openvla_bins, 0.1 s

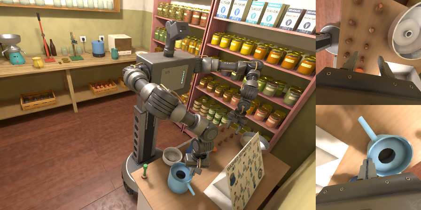R 175 347 835, -11 83 55, -99 -9 -7, 4. L 512 165 1124, -11 83 55, 66 47 -59, 58. Base. Camera 1685, 11 -83 -55

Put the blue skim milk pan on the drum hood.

129 124 125 128 128 128 9 128 128 128 128 128 128 133 128 128 128
